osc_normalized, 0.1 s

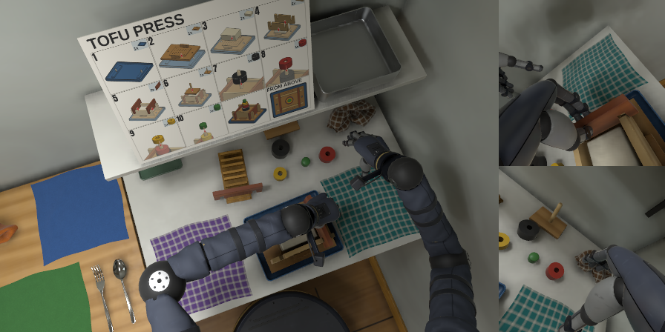R 551 -311 175, 0 0 -100, 100 0 0, 96, tips 15 -12 123, 21 106 124, 4 106 125, -13 107 122, -28 104 102. L 435 -165 130, 3 1 -100, -9 100 0, 7, tips 15 -34 124, 24 -56 125, 6 -56 126, -10 -43 55, -22 -42 50. Base. Camera 341 84 1180, 28 -11 -96, -33 -94 1

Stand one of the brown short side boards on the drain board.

[0.000, 0.000, 0.000, 0.000, 0.000, 0.000, -1.00, 0.000, 0.000, 0.000, 0.000, 0.000, 0.000, 0.000, 0.000, 0.000, 0.000, 0.000, 0.000, 0.000, 0.000, 0.000, 0.000, 0.000, 0.000, 0.000, 0.000, 0.000, 1.00, 0.000, 0.000, 0.000, 0.000, 0.000, 0.000, 0.000, 0.000, 0.000, 0.000, 0.000, 0.000, 0.000, 0.000, 0.000, 0.000, 0.000, 0.000]
